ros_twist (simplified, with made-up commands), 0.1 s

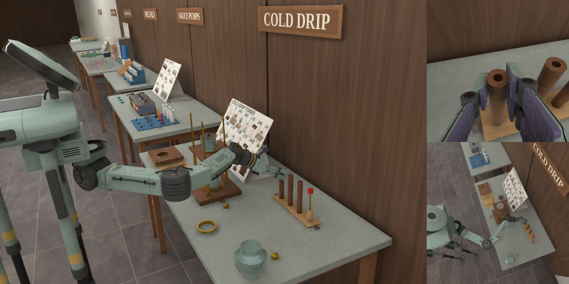R 978 -128 134, 84 -22 -50, -26 -97 0, 19. Base. Camera 212 -1287 854, 34 86 -38, 92 -39 -7

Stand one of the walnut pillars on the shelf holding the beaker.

twist: {linear: {x: 0.000, y: 0.000, z: 0.020}, angular: {x: 0.00, y: 0.00, z: 0.00}}
gripper: {position: 0.013}
cmd_vel: {linear: {x: 0.000, y: 0.000}, angular: {z: 0.00}}
